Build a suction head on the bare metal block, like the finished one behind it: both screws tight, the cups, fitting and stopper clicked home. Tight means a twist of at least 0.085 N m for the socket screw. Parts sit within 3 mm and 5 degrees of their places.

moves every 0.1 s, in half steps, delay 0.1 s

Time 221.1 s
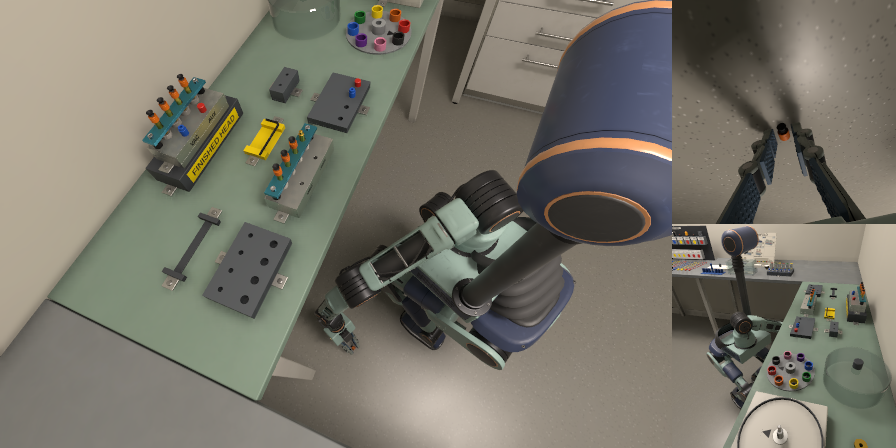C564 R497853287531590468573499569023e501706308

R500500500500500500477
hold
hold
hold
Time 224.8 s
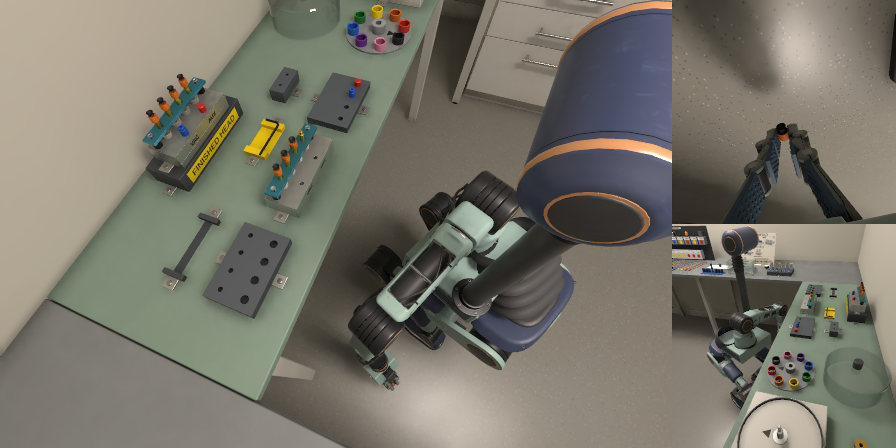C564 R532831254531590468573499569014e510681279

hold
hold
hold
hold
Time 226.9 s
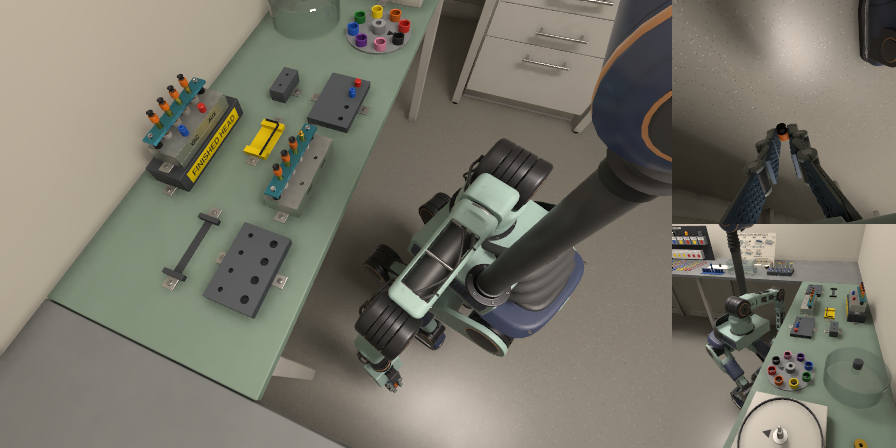C564 R531802254530590468573500569014e513652276

R500458500e500460500
R500462500e500462500
R500464500e500464500
R500462500e500462500
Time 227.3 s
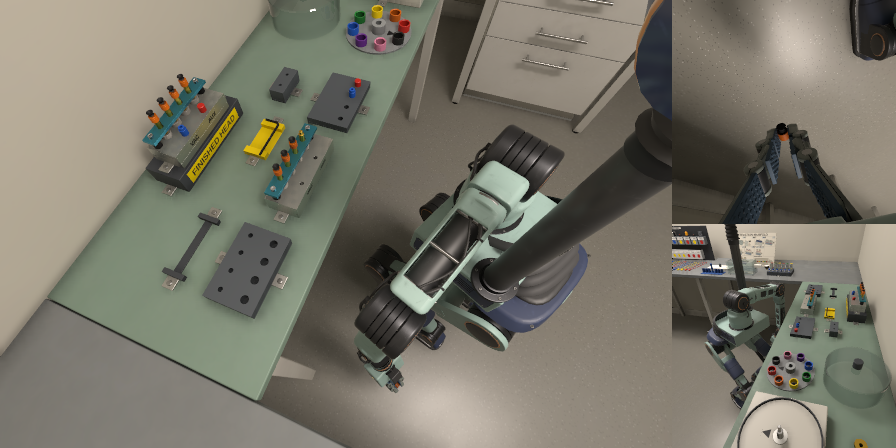C564 R531793254530590468573500569014e513643276

R500460500e500460500
R500460500e500460500
R500462500e500462500
R500464500e500464500
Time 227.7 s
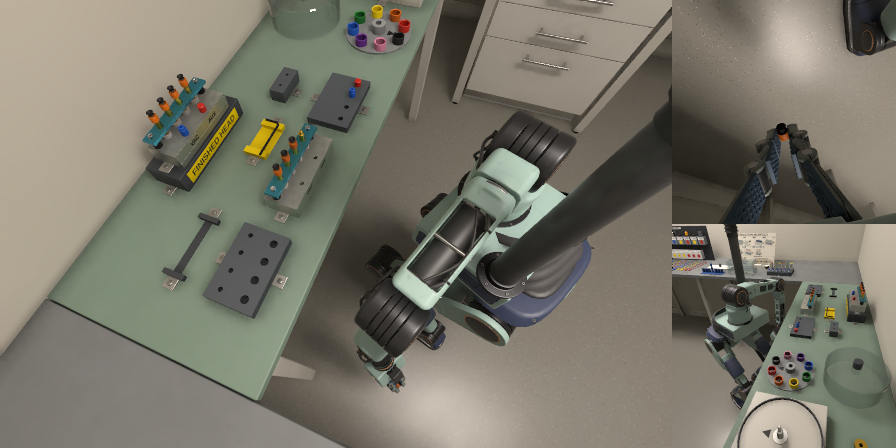C564 R531784254530590468573500569014e513634275

R500464500e500464500
R500462500e500462500
R500462500e500462500
R500466500e500466500
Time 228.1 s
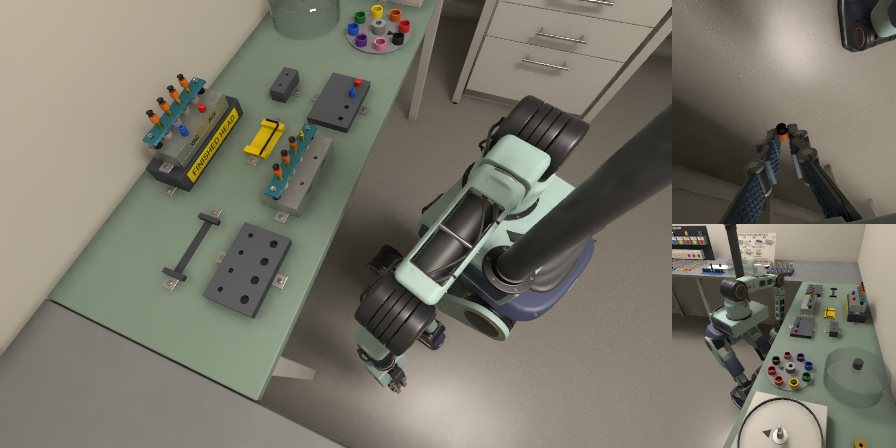C564 R531776254530590468573500569014e513626275

R500470500e500470500
R500470500e500470500
R500466500e500466500
R500464500e500464500
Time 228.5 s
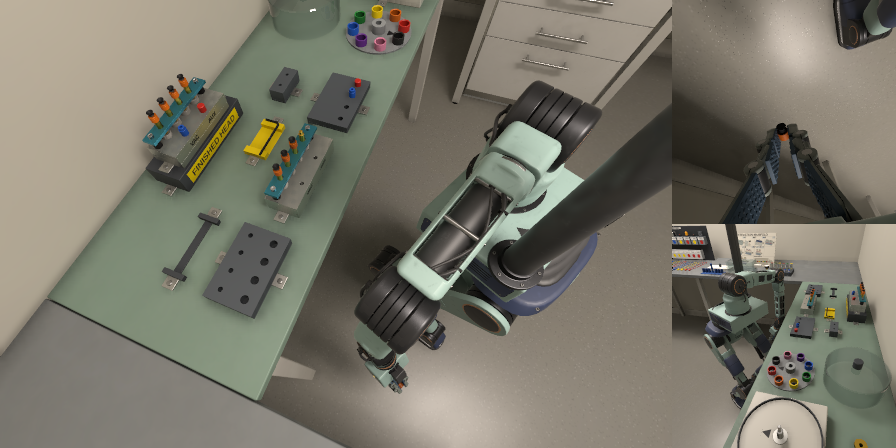C564 R531769254530590468573500569014e513619275

R500464500e500464500
R500466500e500466500
R500470500e499468502
R500464500e500464500
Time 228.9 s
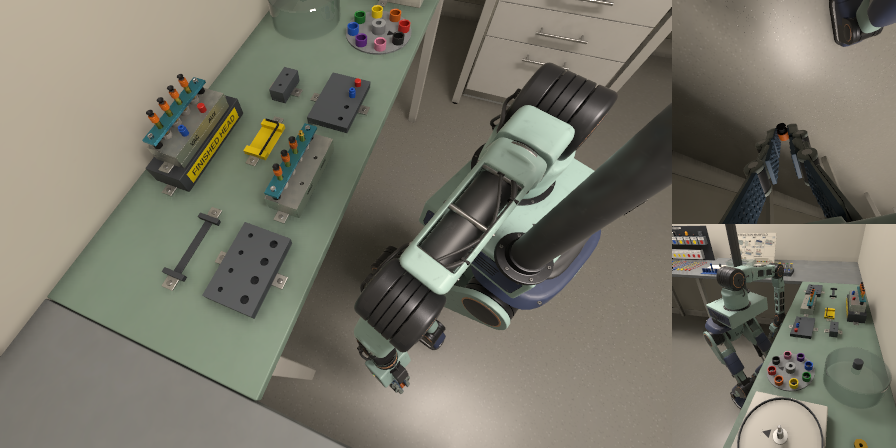C564 R531761254530590468573500569014e513611275

R500462500e500462500
R500462500e500462500
R500462500e500462500
R500464500e500464500
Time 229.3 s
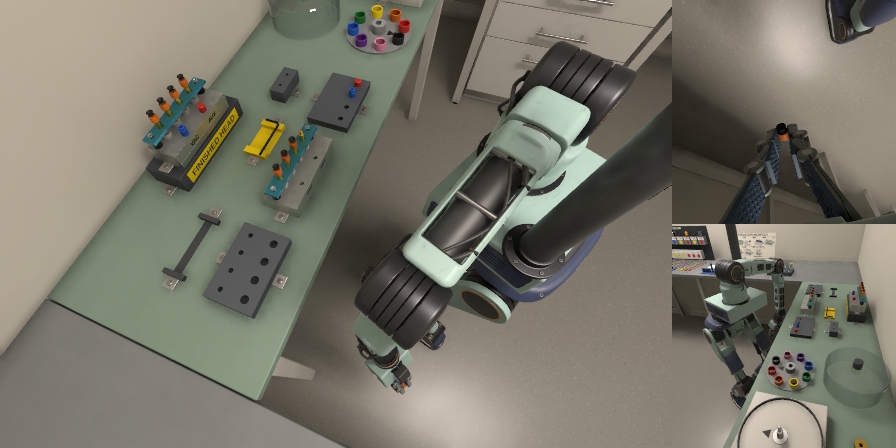C564 R531753254530590468573500569014e513603276

R500466500e500466500
R500466500e500466500
R500464500e500464500
R500466500e500466500
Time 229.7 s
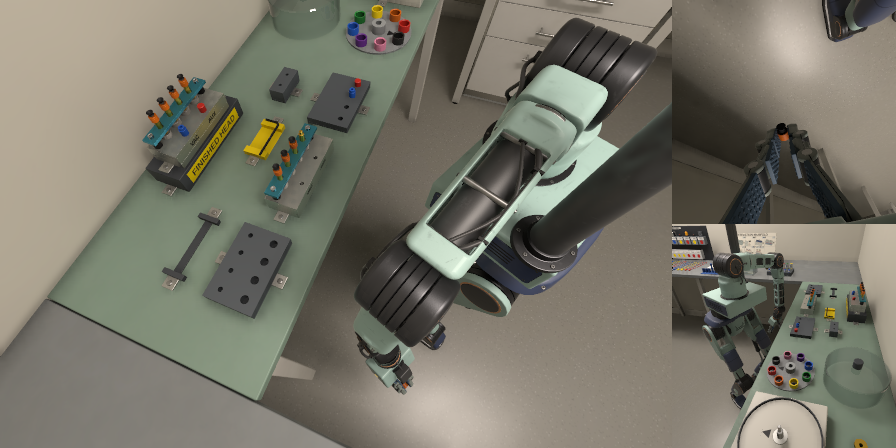C564 R531746254530590468573500569014e513596275

R500470500e502470501
R500476500e501474502
R500482500e502482501
R500490500
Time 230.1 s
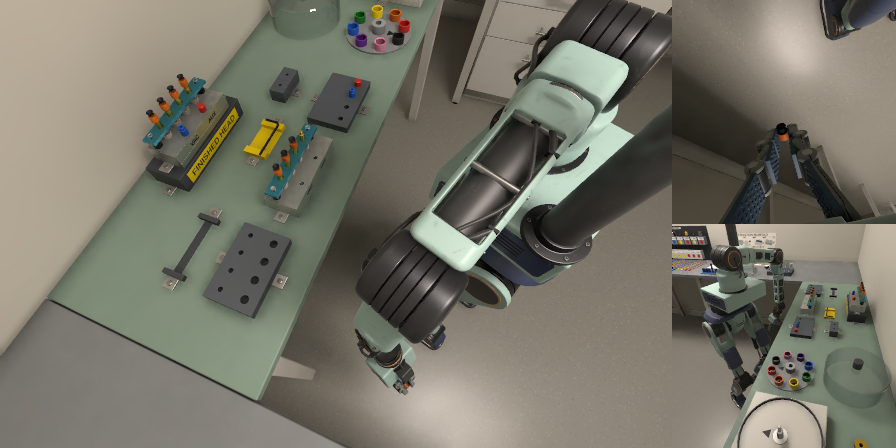C564 R531740254530590468573500569014e513589276

hold
hold
hold
R499470502501510502500
R496436505505522504500
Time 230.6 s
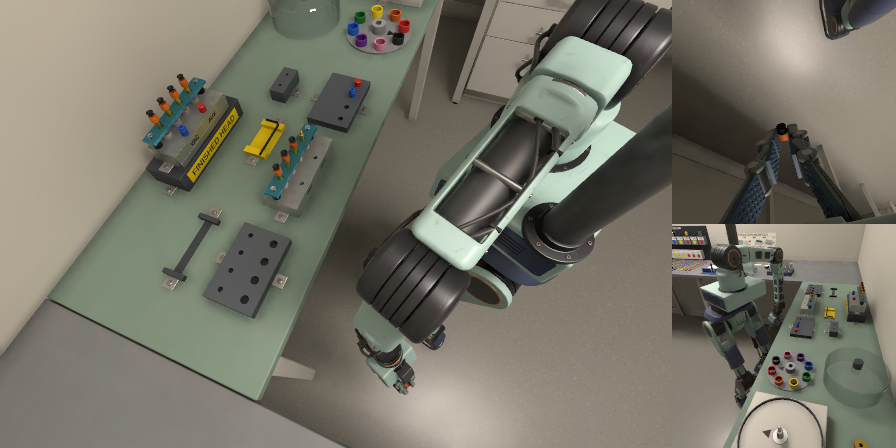C564 R531739254530590468573500569014e514588276

R494410507509530505500e510398480
R494398507511534505500
R494394507511538505500
R493390508511538505500
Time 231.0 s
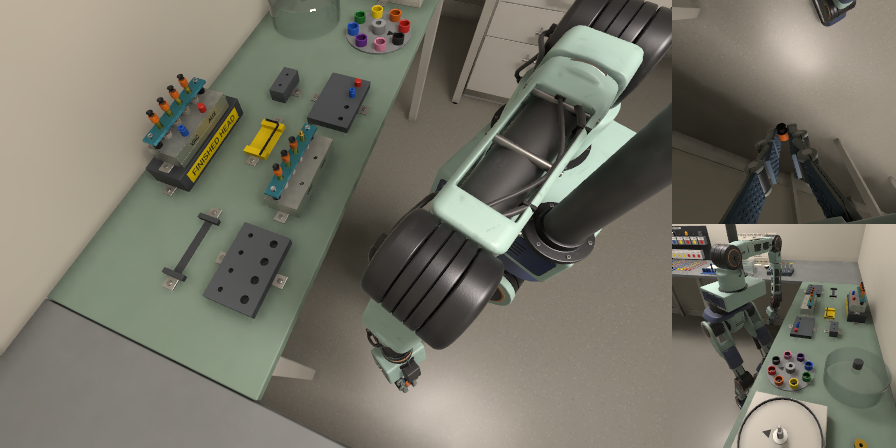C564 R529721255519593468585500552014e515569272

R493392510512538503500e538384499
R491390508512538501500e538382511
R491392508512538501500e534384525
R491392508512538501500e535384537
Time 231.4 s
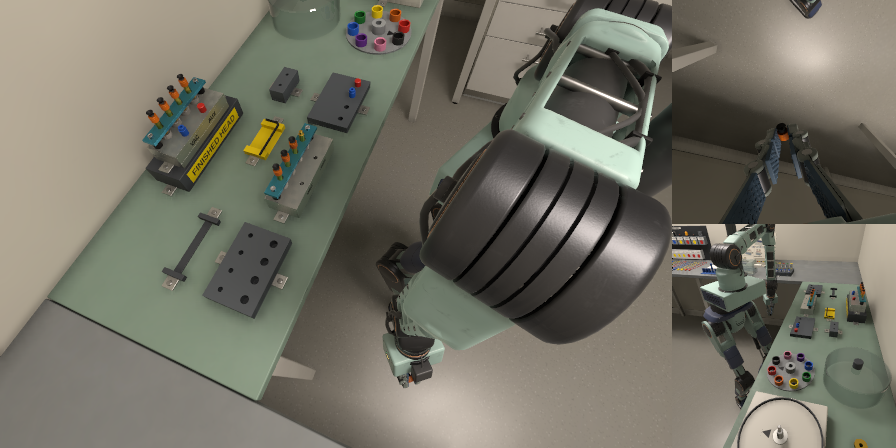C564 R528698257507596471597500525014e524543271

R491390508512538501500
R493392508513538500500
R491390510513540498500
R487392515513540498500
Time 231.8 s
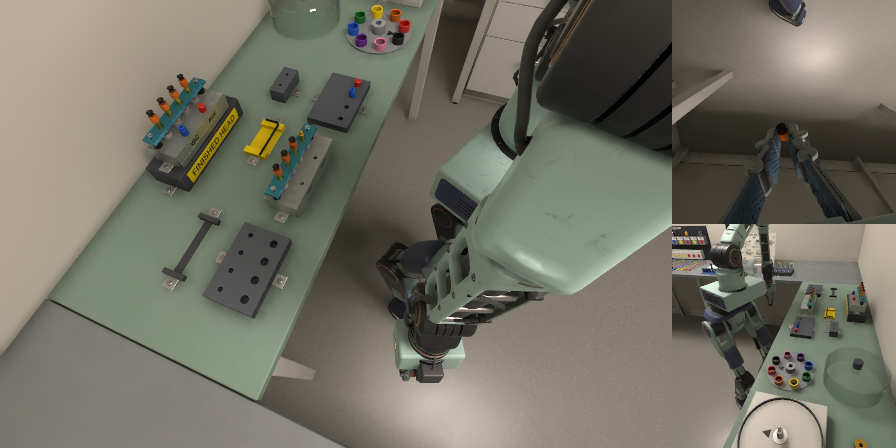C564 R526674259499598479600501497014e532518282

R481394522516544496500
R476396526518548495500
R470398531519550491500
R468402537520552489500
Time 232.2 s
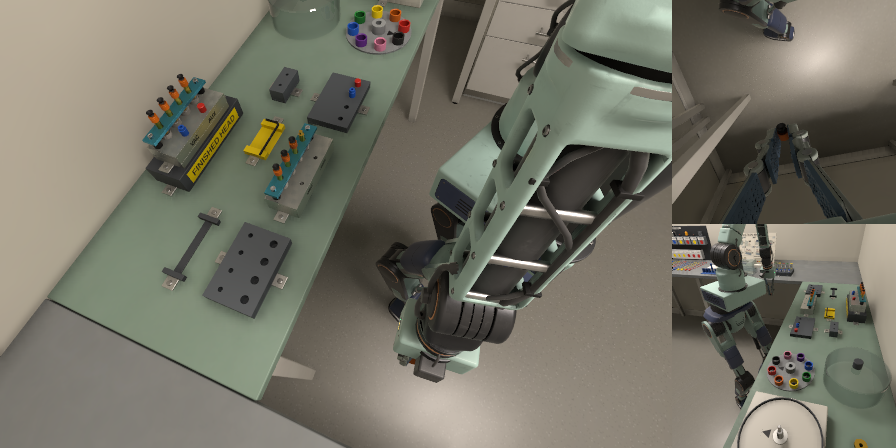C564 R522651263496600491593501464014e537500300

R466406544518554487500e508466573
R462408551519558485500e501474569
R456412558520560481500
R455418560519560478500
